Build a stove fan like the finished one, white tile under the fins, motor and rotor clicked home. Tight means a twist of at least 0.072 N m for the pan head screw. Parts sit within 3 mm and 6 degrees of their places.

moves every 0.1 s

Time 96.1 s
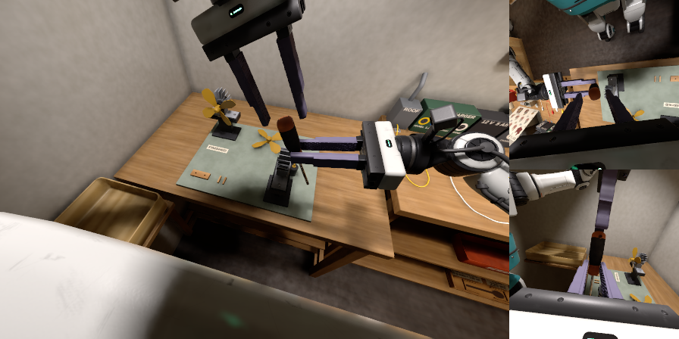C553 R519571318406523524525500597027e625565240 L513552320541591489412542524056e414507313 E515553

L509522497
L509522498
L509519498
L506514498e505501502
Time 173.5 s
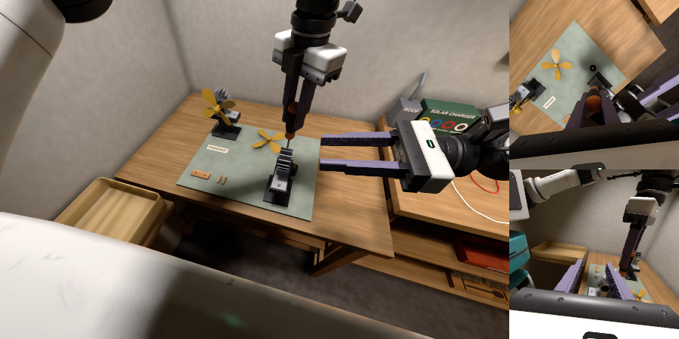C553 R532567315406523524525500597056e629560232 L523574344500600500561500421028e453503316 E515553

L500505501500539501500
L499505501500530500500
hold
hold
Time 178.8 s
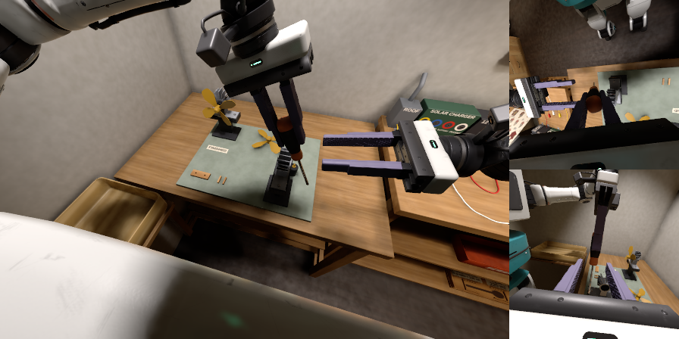C553 R533567315406523524525500597056e629560231 L518565319541591489412542523028e418518318 E515553

R487502503
R484503504
R482504505
R482504505
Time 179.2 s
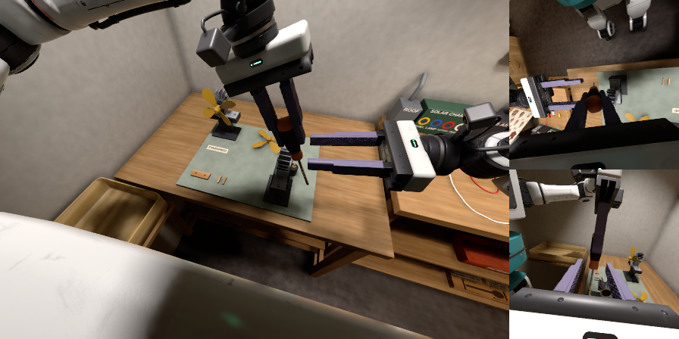C553 R526569316406523524525500597056e627562236 L518565319540591489412542523028e418518318 E515553

R483504505
R484504504
R489503503
R494501502
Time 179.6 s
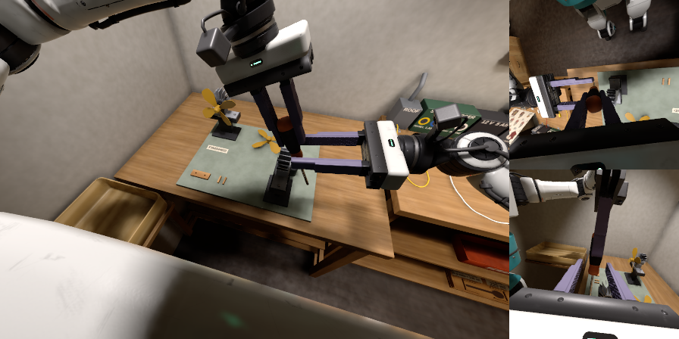C553 R520570318406523524525500597056e625564240 L518565319541591489412542523028e418518318 E515553

R498501501
hold
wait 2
R500500500500500500460
R500500500500500500460
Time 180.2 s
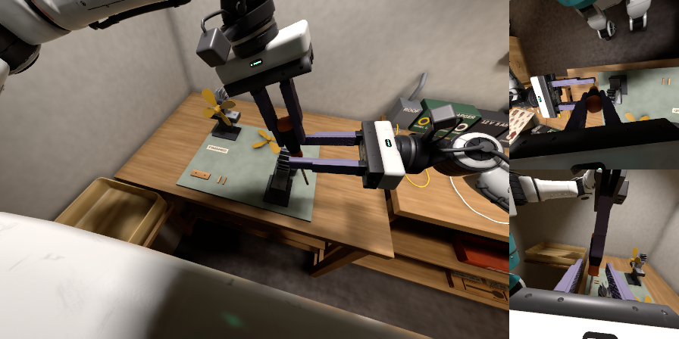C553 R519570318406523524525500597056e625564240 L518565319541591489412542523028e418518318 E515553

R500500500500500500460
R500500500500500500460
R500500500500500500472
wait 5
L500500500500500500524
hold
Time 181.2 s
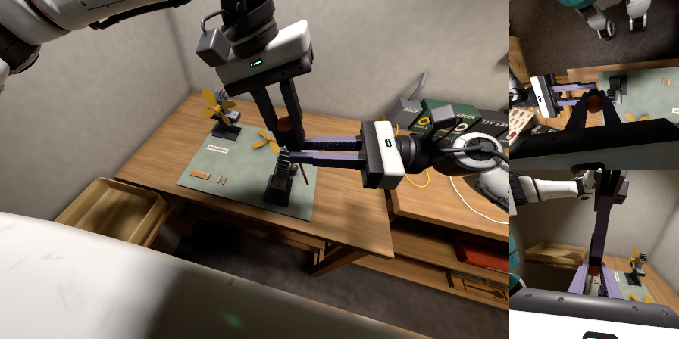C553 R519570318406523524525500597027e625564240 L518565319541591489412542523028e418518318 E515553

hold
hold
hold
hold
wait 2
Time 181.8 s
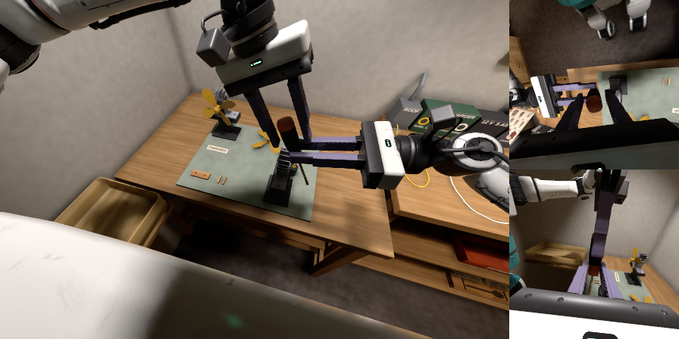C553 R519571318406523524525500597027e625564240 L518565319541591489412542523052e418518318 E515553

R502502504498503499500 L498494501
R505506508495506498500 L495488501
R508510513493509496500 L491481502
R511513516492512495500 L489477503
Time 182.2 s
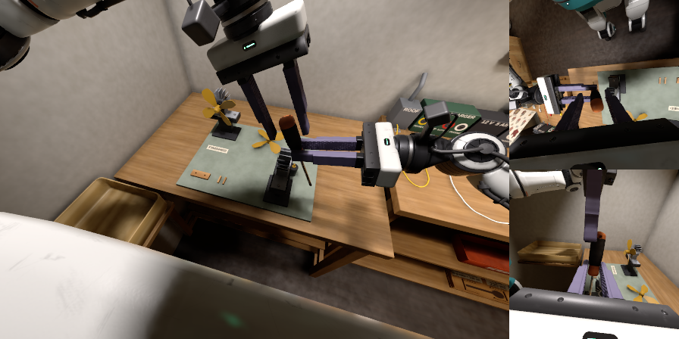C553 R522574323410529532535506593027e626562240 L515558320541591489412542523052e416517317 E515553

R512514518491514495500 L489475503
R513515519490514494500 L490476503
R513516519490514494500 L492483502
R513516519490514494500 L495491501
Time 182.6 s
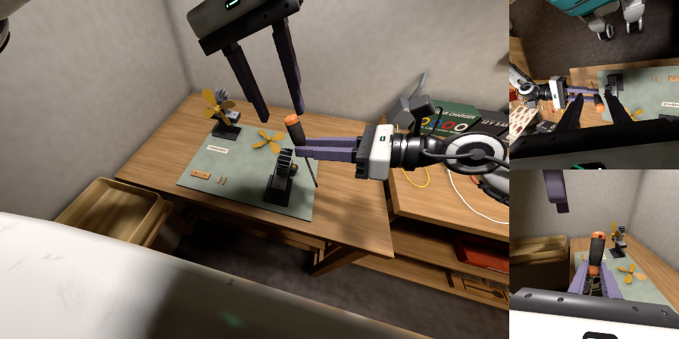C553 R527581331421542545555515582027e627555242 L512550321541591489412542523052e414514316 E515553

R513517518490515494500 L498496501
R513517517489515494500
R513517516489515495500
R513518516489514495500
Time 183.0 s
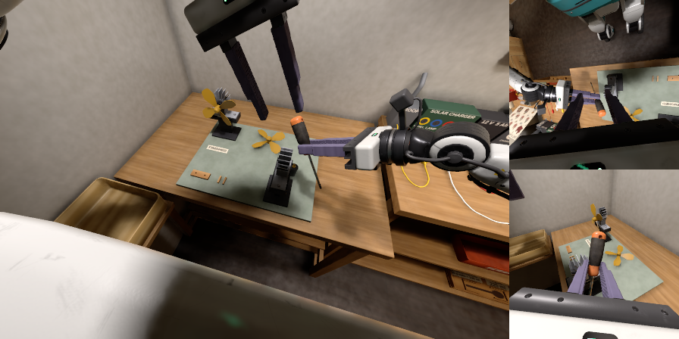C553 R532588338436556552572522565027e627549247 L511549321541591489412542523052e414513316 E515553

R513519516490514494500
R513519515490515494500
R512519514490515494500e491496518
R512520513489514494500e490496519
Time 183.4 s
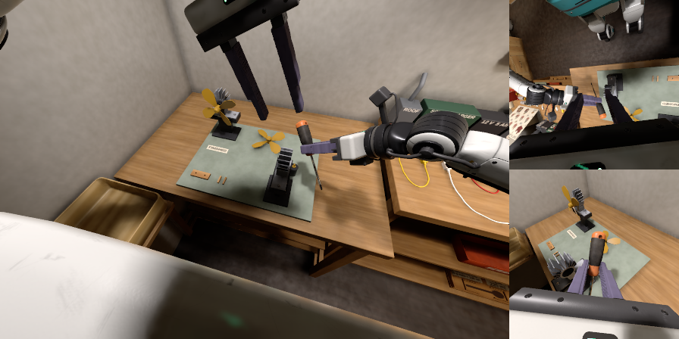C553 R537596344451568555585523547027e623548254 L511549321540591489412542523052e414513316 E515553

R512520513490514494500e488498520
R512520512490515494500
R511520511490515494500
R511521510490514494500
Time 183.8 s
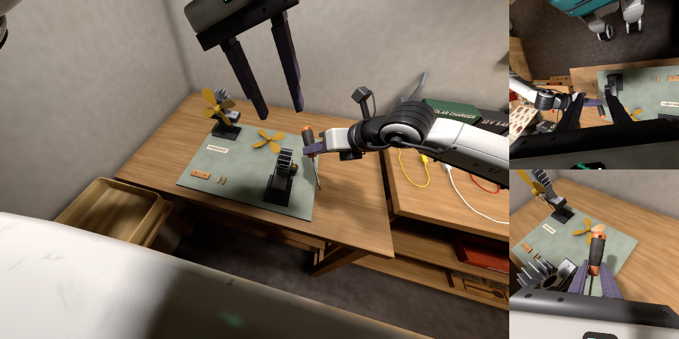C553 R543606350472581551596520521027e617547263 L511549321540591489412542523052e414513316 E515553

R510522509490514495500
R510522508490514495500
R509522506490514494500
R508523505490514494500
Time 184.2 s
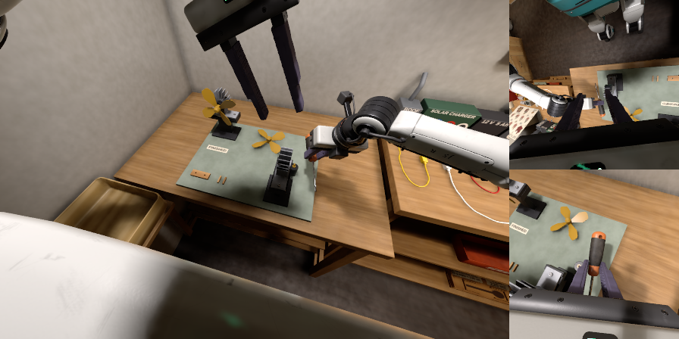C553 R547614353487589543599514501027e609548271 L511549321540591489412542523052e414513316 E515553

R507523504490514494500
R506524502490514494500
R505524500491513494500
R504524500492511495500
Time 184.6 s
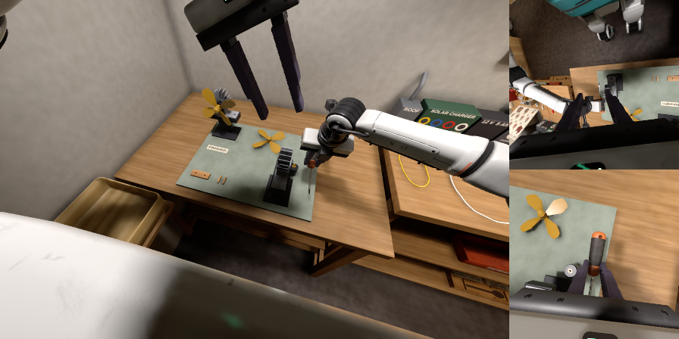C553 R550626354504596529597503477027e598551279 L511549321540591489412542523052e414513316 E515553

R502523500495507497500
R501521499498504499500
R501516500
R500510500500500500500
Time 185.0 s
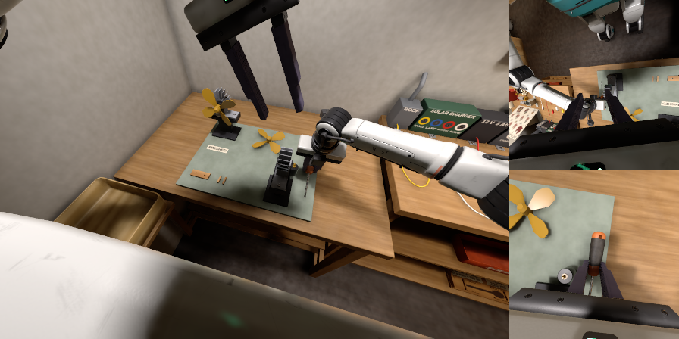C553 R550634354508596525596500471027e593554281 L511549321540591489412542523052e414513316 E515553

R499505500
R500502500
hold
hold
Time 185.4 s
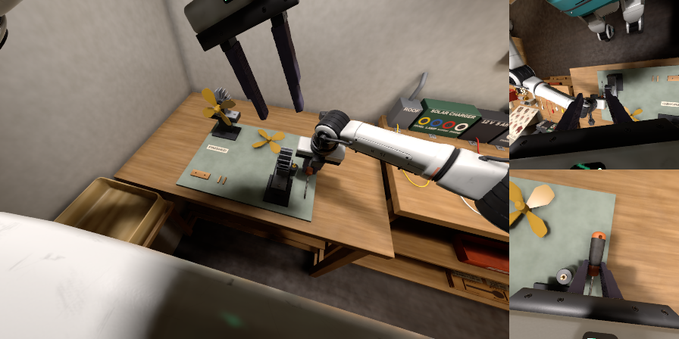C553 R550636354508596525596500471027e593555281 L511549321541591489412542523052e414513316 E515553

hold
R500499501500500500516
hold
hold
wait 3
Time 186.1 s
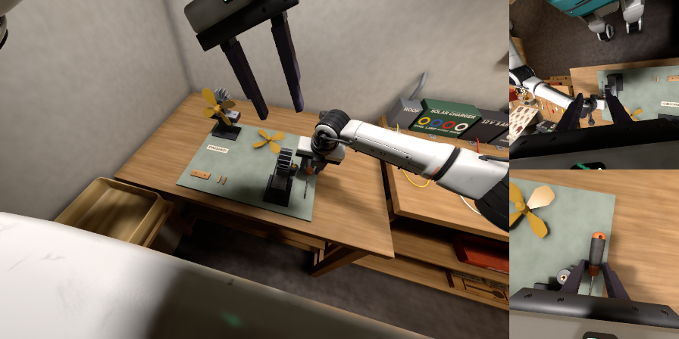C553 R550635354508596525596500471043e593555281 L511549321541591489412542523052e414513316 E515553

R500495499 L499503501498497499460e496499498
R499489497 L498506503497493499460
R499481497e505486501 L497510505495489499460
R498477496500498500500e506486500 L496513507493486499500
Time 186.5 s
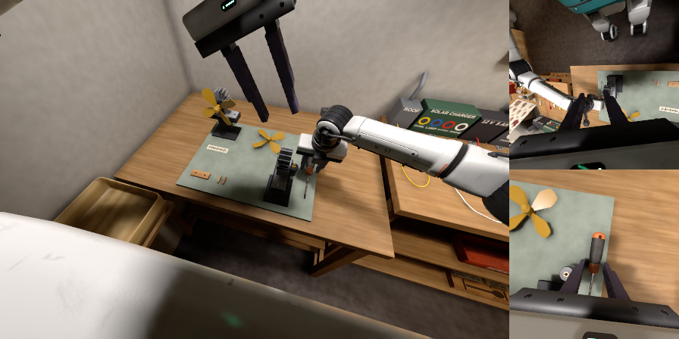C553 R550632354507596525596500471043e594552281 L511550322542590489411543516044e412514315 E515553

R498478498501493501500e509490497 L496515508492485499467
R498482499502488502500e513491494 L496516508492484499500
R498486500503485502500e513495493 L496516508492483499500
R497490501503483502500e513496492 L496516507492483499500
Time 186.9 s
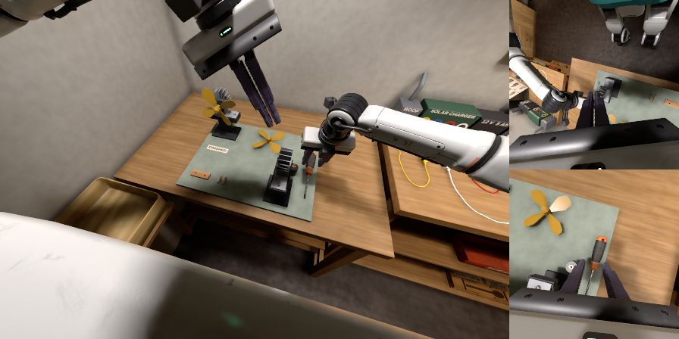C553 R549622353501596529599502487043e599549279 L509558325547588489412545485000e407518314 E515553

R496492501503482503500e513498491 L497516507493484500500
R497493501504481503500 L497516508493484500500
R497493501504482502500 L497516507492484499500
R496493500503482502500 L497517507492484499500
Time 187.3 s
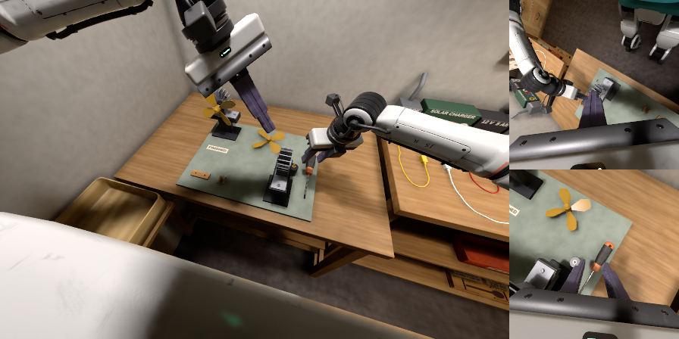C553 R548619353489594533599506515043e605548275 L507565329550586491419543459000e403521313 E515553

R495493500503482503500 L497517508492483499500
R496494500504482503500 L498516507492483499500
R495494500504482503500 L498517506492484499500
R495493500503482502500 L498517506493484499500
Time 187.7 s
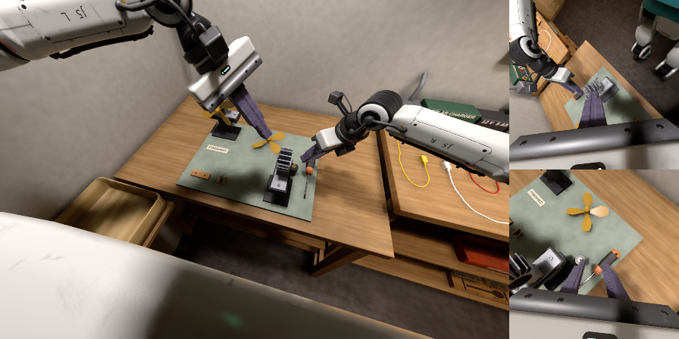C553 R545616353476591533591508542043e608549272 L506573332553584494433537436000e400524311 E515553

R495493500503482502500 L498517507493483499500
R494493499504481503500 L498517506492483499500
R495494499504481503500 L499518506492484499500
R495494500504482503500 L499518506492484499500
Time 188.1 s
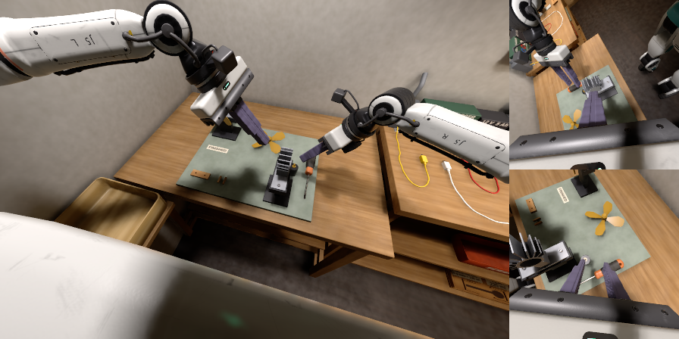C553 R543613353464588530575508566043e610550271 L506580334556583498453529417000e398527310 E515553

R493495499504482502500 L499517505492484499500e497502498
R493496498504482502500 L500517505493484499500
R492497498503482502500 L501517505493483499500
R493498499503482503500 L501519503492483499500
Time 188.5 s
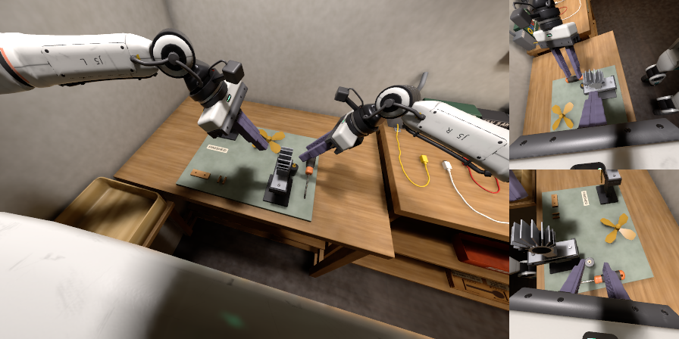C553 R540611353454585523554507584043e608551271 L506588337557582502476519405000e397529310 E515553

R493501499504481503500 L502518503492484499500
R493503498504481502500 L502518503492484499500
R495504498504482502500 L503518502492484499500
R496506498504482502500 L504517501493484499500
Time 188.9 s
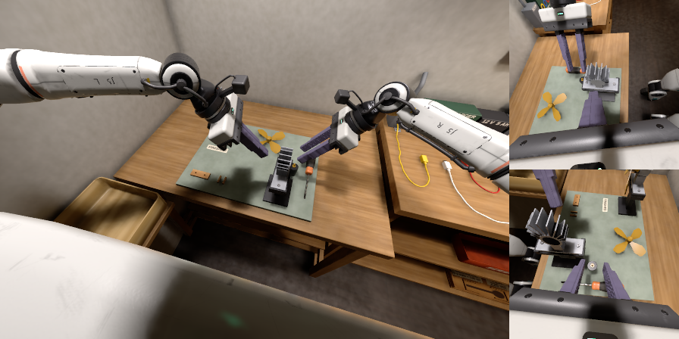C553 R537612352445582514529503596043e605554274 L507596338557582506500508400000e397531310 E515553

R497510498503485502500 L507514499494487499500
R498512499502488502500 L509511498495490500500
R499510500502493501500 L508506499497494500500
R500507500501497500500 L506502499
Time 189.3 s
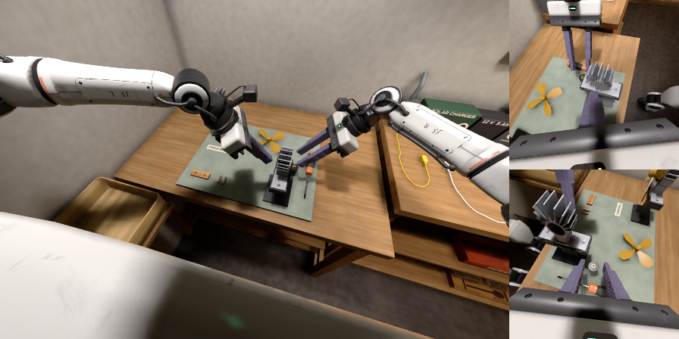C553 R537616351441580506511501599043e601557276 L510601337556582509515500401000e400532312 E515553

L502500499500499500500
R500501500
L500500500
hold
hold
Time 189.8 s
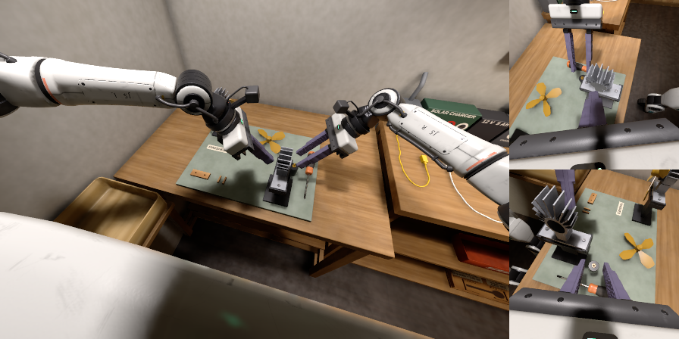C553 R536617351441580506510500599043e600557276 L511601337556582510516500401000e401532313 E515553

R499503500500500500507
R497508501
R495513502
R494515502500499500500
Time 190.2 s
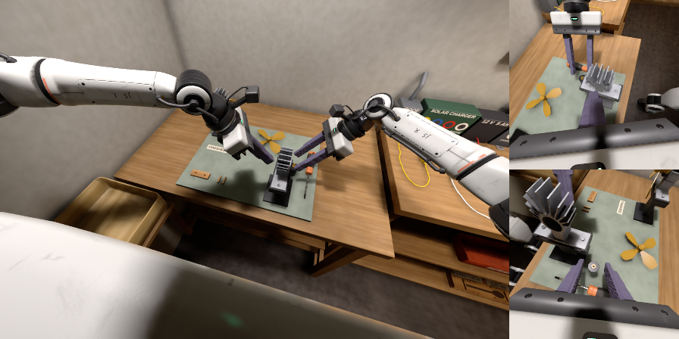C553 R535621352441580506510500600050e599559277 L511601337556582510516500401000e401532313 E515553

R494515501
R494514501
R496511501
R497508500
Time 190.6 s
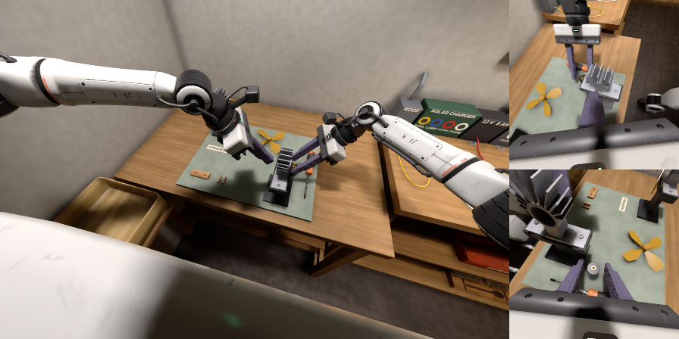C553 R533626352441580505509500600050e595561278 L511601337556582510516500401000e401532313 E515553

R499505500
hold
R500501500
hold
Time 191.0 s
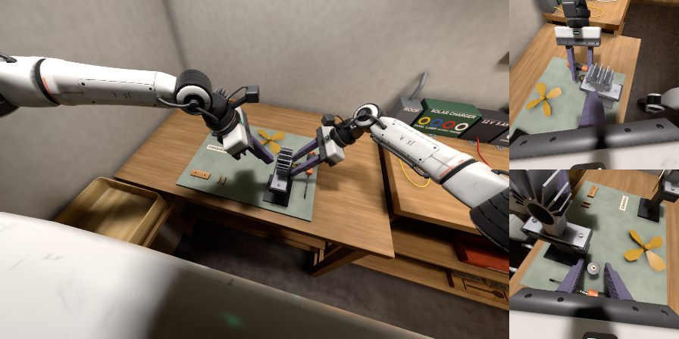C553 R533627352441580505509500600050e595562278 L511601337556582510516500401000e401532313 E515553

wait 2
R500500500500500500460
R500500500500500500460
R500500500500500500460
hold
R500500500500500500465
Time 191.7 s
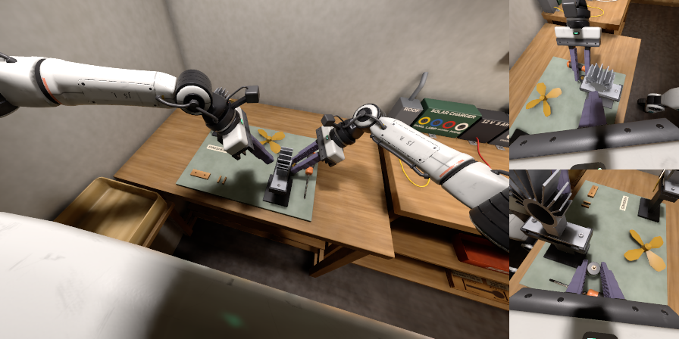C553 R532627352441580505509500600031e595562278 L511601337556582510516500401000e401532313 E515553

hold
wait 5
R501494500
R501489500499501501500
R502486501497504502500
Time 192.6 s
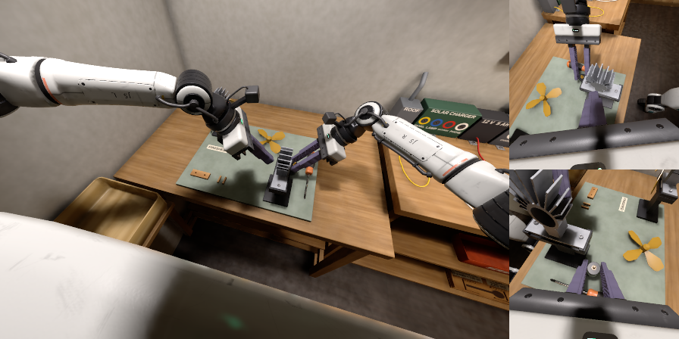C553 R533625352441580505510501600030e596561278 L511601337556582510516500401000e401532313 E515553

R504486501493508503500
R507486501490510504500
R508488501489512504500
R509490500488513504500
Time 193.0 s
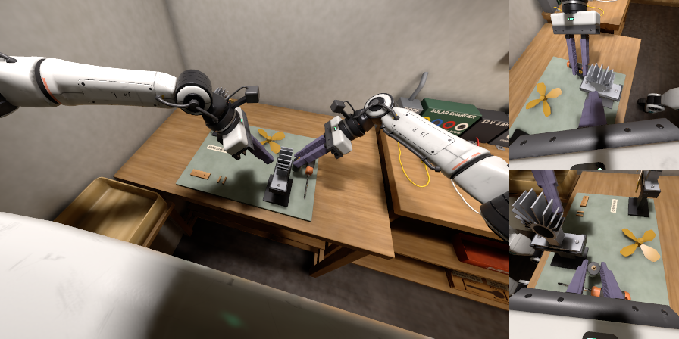C553 R535619352437578504524515596030e597559278 L511601337556582510516500401000e401532313 E515553

R509490500488513505500
R509490500488513505500
R509490500488513505500
R509490500488513505500
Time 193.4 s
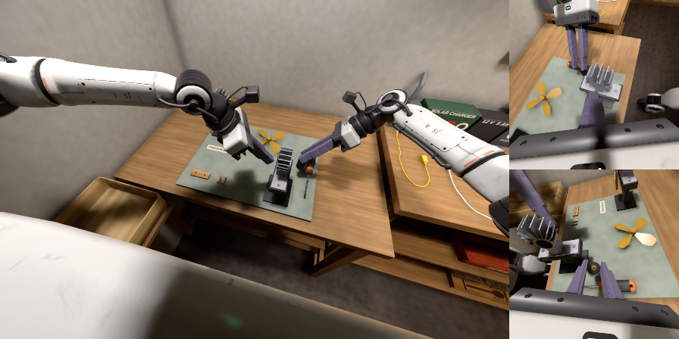C553 R539615352432573503540534585030e599558277 L511601337556582510516500401000e401532313 E515553

R510490499488513505500
R510490499488513505500
R510490498488513505500
R509491498488513505500
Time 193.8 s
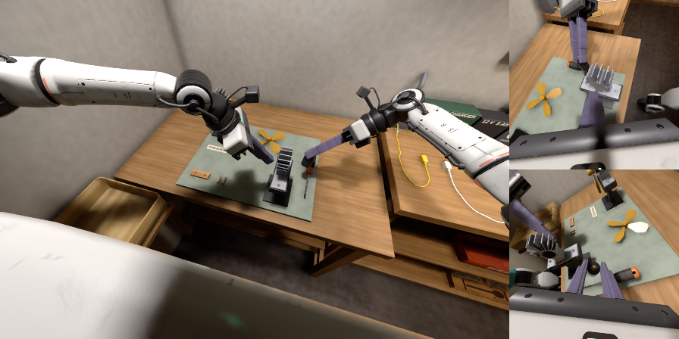C553 R543611352428569503551550570030e601558275 L511601337556582510516500401000e401532313 E515553

R509491497488513505500
R509491496487513505500
R510492496487513505500
R509492495488513505500
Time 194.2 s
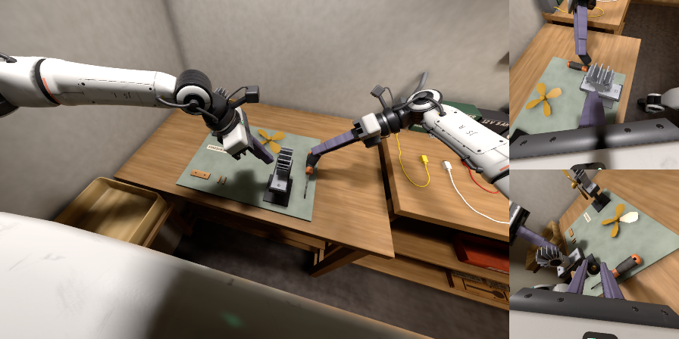C553 R547607351424565506559565548030e606557272 L511601337556582510516500401000e401532313 E515553

R509492494488513505500
R509493493488512505500
R509493493488512505500
R508493492488513505500
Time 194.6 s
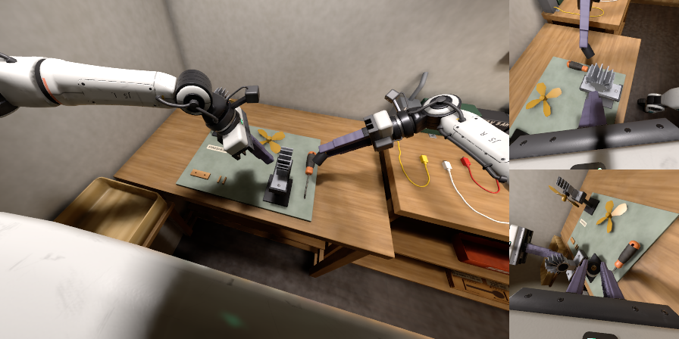C553 R552604348421560510561577520030e611558266 L511601337556582509516500401000e401532313 E515553

R507494491488513505500e515496484
R507495490488513505500
R506496491488512505500
R503498494492507503500
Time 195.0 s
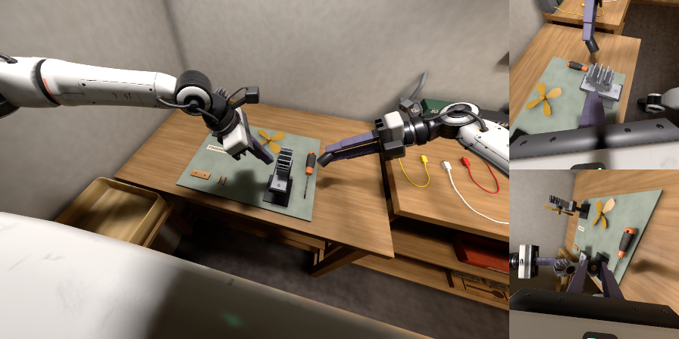C553 R555602344419556515556583493030e617557259 L511601337556582510516500401000e401532313 E515553

hold
R500500500500500500500
R500500500
hold
R500499499499501500500
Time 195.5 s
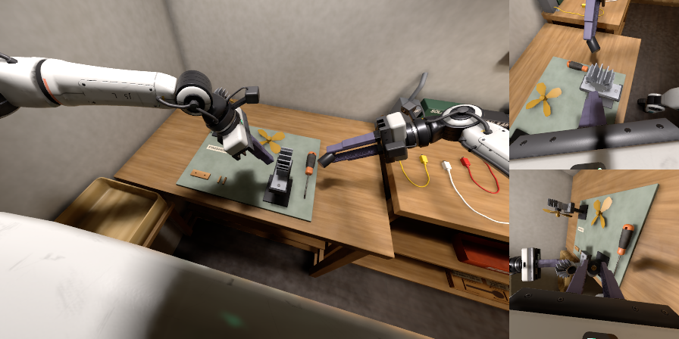C553 R555602343419556515555583490030e618557259 L511601337556582510516500401000e401532313 E515553

R501498495495506502500
R502497490491511504500
R501498488488513505500
R499498488487513505500
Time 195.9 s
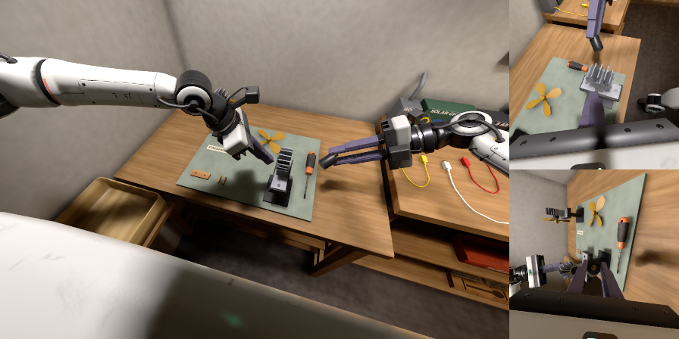C553 R555601340419554520549583473030e622556253 L511601337556582510516500401000e401532313 E515553

R497499488488512505500
R496499488488513505500
R494499490488513505500
R493499491488513505500
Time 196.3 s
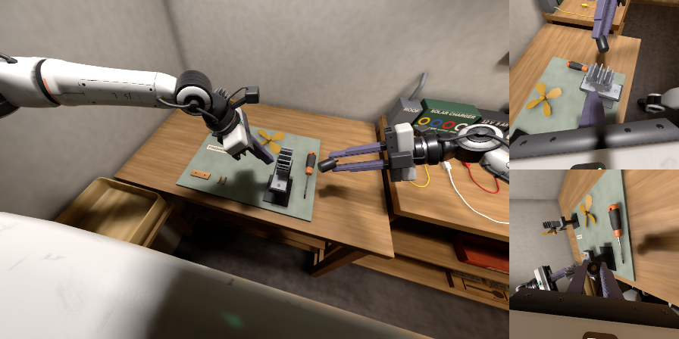C553 R553600335419553526535579450030e626555245 L511601337556582510516500401000e401532313 E515553

R491500491487513505500
R490500492488513505500
R489500493488512505500
R489500495488513505500
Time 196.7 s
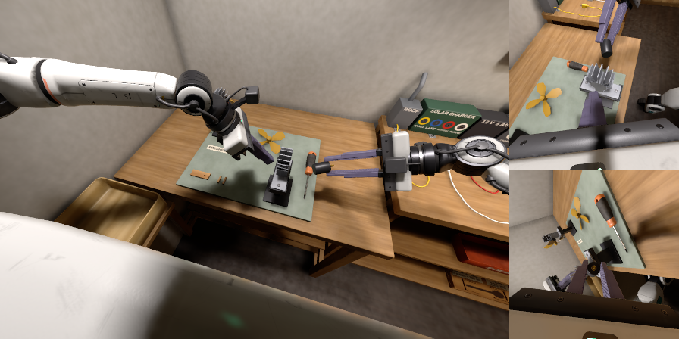C553 R549601331421552532518569430030e629553240 L511601337556582510516500401000e401532313 E515553

R489501496488513505500
R488501496488513505500
R488500496487513505500
R488500497487513505500
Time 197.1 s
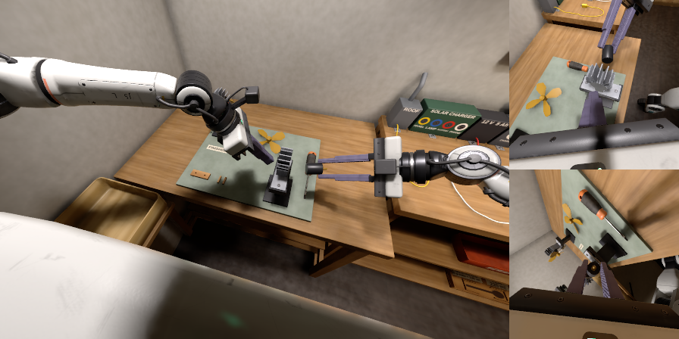C553 R545601330424553537500558418030e630550239 L511601337556582510516500401000e401532313 E515553

R487500498488513505500
R487500498489512505500
R487500499491509504500
R488501500493507503500
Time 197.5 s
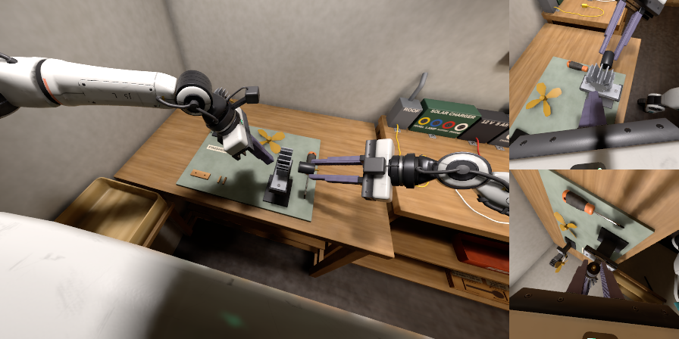C553 R539601329428555542479541411030e630547241 L511601337556582510516500401000e401532313 E515553

R492500501
R495500501
R497500500499500500500
R499500500
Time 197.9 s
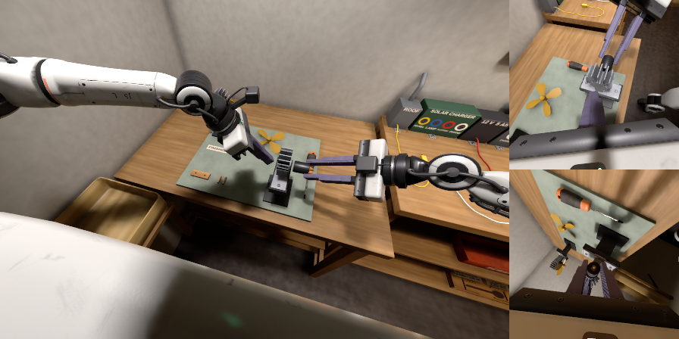C553 R536601329428555543476537410030e629546243 L511601337556582510516500401000e401532313 E515553

hold
hold
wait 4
R499500501501501500500 L502500500
R498501501 L504500500
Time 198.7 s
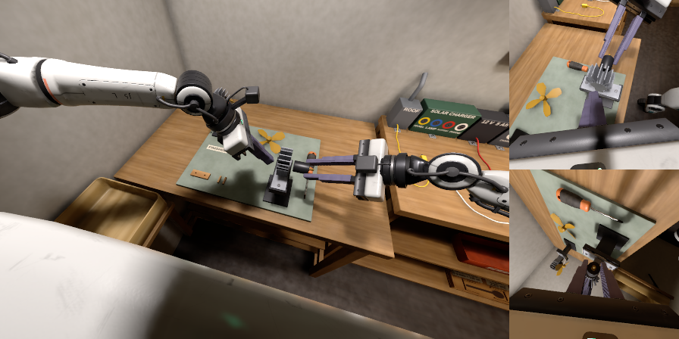C553 R536601329429556543475537410030e629546243 L511601337556582510516500401000e401532313 E515553

R495500502500501501500 L505501500500501500500
R494500503500501501500 L506501499
R493500503 L505500499
R493500502 L503500500
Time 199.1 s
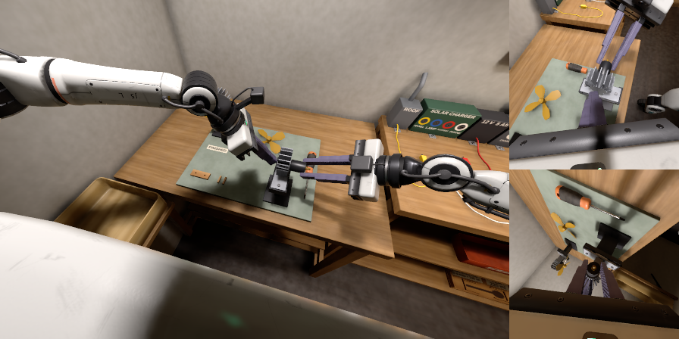C553 R533601330429555544474537411030e628546245 L513601337556582509515500401000e403532314 E515553

R492500502
R492500503
R492500502
R492500502e497492509
